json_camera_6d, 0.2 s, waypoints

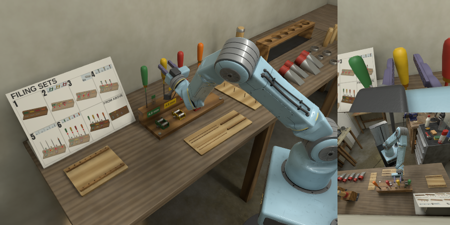R -28 -185 1118, -62 -67 41, 77 -41 49, 40. Camera 819, -1 -77 -63
{"arm": {"position": [-0.028, -0.185, 1.118], "rotation": [0.160, -0.619, -0.769, 0.767, -0.412, 0.492], "gripper": 0.040}}

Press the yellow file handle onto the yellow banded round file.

{"arm": {"position": [-0.028, -0.181, 1.113], "rotation": [0.154, -0.622, -0.768, 0.768, -0.414, 0.489], "gripper": 0.040}}
